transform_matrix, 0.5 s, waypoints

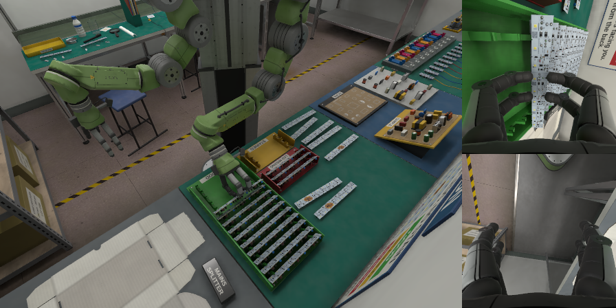R 277 -476 152, 0 0 -100, 67 74 0, 126, tips 18 -74 147, 18 74 147, -18 74 147, -18 -74 147. L 475 0 46, 61 43 -67, 54 39 74, 19, tips 18 18 130, 18 -17 130, -18 -17 130, -18 17 130. Base. Camera 914 -38 736, -67 1 -74, 7 100 -4
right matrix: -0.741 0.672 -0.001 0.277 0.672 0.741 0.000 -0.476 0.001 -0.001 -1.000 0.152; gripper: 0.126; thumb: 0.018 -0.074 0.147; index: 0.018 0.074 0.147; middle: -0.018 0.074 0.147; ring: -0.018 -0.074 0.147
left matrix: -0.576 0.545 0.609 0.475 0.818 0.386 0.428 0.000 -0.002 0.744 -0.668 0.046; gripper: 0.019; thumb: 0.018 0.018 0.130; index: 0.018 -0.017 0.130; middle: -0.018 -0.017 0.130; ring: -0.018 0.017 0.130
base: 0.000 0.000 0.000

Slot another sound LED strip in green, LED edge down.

left matrix: -0.583 0.561 0.588 0.464 0.812 0.404 0.421 -0.008 -0.002 0.723 -0.691 0.031; gripper: 0.004; thumb: 0.018 0.014 0.128; index: 0.018 -0.010 0.126; middle: -0.018 -0.010 0.127; ring: -0.018 0.010 0.127
